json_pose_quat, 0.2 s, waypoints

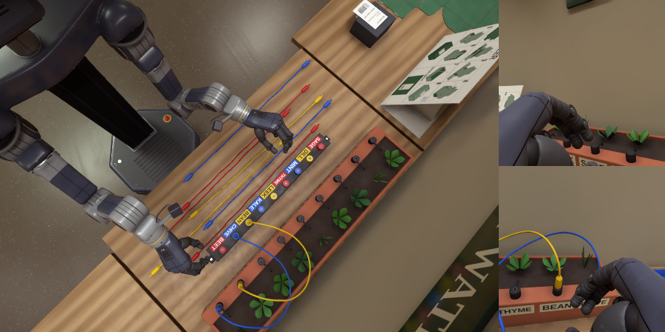R 655 -80 1073, 35 35 -87, 87 -47 16, 21, tips 15 29 124, 24 65 125, 6 65 125, -10 40 67, -21 39 59. L 604 289 1071, 77 -11 -63, -55 -61 -57, 21, tips 15 -28 124, 24 -65 125, 6 -65 125, -10 -41 66, -21 -39 60. Base. Camera 690 52 1932, -13 16 -98, 71 70 2
{"right": {"position": [0.655, -0.080, 1.073], "rotation": [0.060, -0.821, -0.509, -0.250], "gripper": 0.021, "thumb": [0.015, 0.029, 0.124], "index": [0.024, 0.065, 0.125], "middle": [0.006, 0.065, 0.125], "ring": [-0.010, 0.040, 0.067], "little": [-0.021, 0.039, 0.059]}, "left": {"position": [0.604, 0.289, 1.071], "rotation": [0.142, -0.800, 0.418, -0.407], "gripper": 0.021, "thumb": [0.015, -0.028, 0.124], "index": [0.024, -0.065, 0.125], "middle": [0.006, -0.065, 0.125], "ring": [-0.010, -0.041, 0.066], "little": [-0.021, -0.039, 0.060]}, "base": [0.000, 0.000, 0.000]}

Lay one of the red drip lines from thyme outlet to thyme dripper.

{"right": {"position": [0.655, -0.073, 1.073], "rotation": [0.057, -0.821, -0.510, -0.249]}, "left": {"position": [0.604, 0.296, 1.069], "rotation": [0.140, -0.800, 0.417, -0.408]}, "base": [0.000, 0.044, 0.000]}
